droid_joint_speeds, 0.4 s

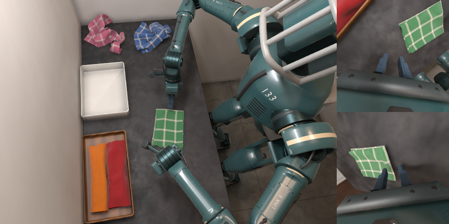R joints 69 57 -94 123 76 -54 75, 362 -126 38, 6 43 -90, -16 -89 -44, 30. L joints 89 46 -98 108 -84 73 6, 425 142 106, -5 -21 -98, -81 -56 16, 29. Torso joints 322. Camera 511 372 1063, -12 -40 -91, -99 15 6

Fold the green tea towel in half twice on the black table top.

[-0.11, 0.08, 0.03, -0.05, 0.10, 0.25, -0.22, 0.72, 0.00, 0.00, 0.00, 0.00, 0.00, 0.00, 0.00, 0.74, 0.000]
